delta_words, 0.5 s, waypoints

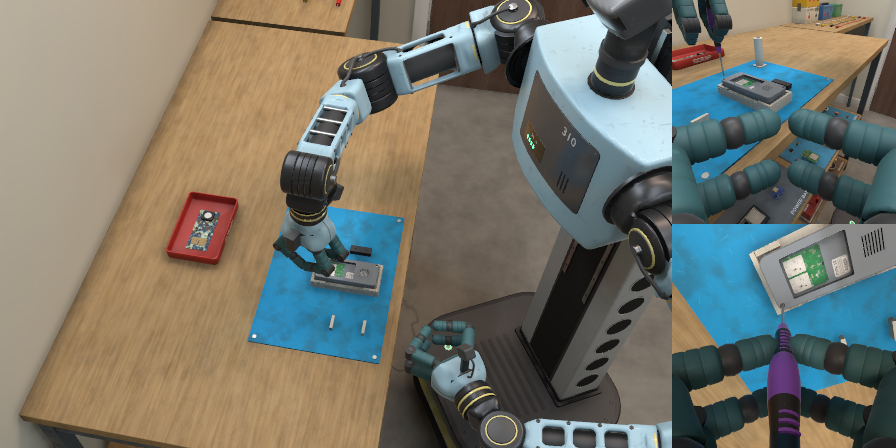R -43 1053 740, 0 100 -3, 84 -1 -55, 3, tips 18 -10 107, 19 9 107, -19 5 109, -19 -4 109. L 148 1059 615, -42 12 90, 91 0 42, 3, tips 19 10 109, 19 -10 109, -19 -10 109, -19 10 109. Base. Camera 1135, 0 79 62, 100 0 0

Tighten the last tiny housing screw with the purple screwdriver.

R right 22 up 5 away 2 ccw 75 close 3t499510493i509485486m500482484r500518483 L right 0 close 1t500500499i500500500m500500500r500499500
